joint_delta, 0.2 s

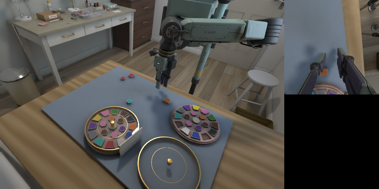R joints -77 109 73 138 65 88 46, 524 17 846, 0 0 -100, -94 33 0, 28. Torso joints 551. Base. Camera 1068 176 1257, -68 -32 -66, -47 88 7

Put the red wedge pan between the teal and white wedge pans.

R602499496514498492390500 B500500500
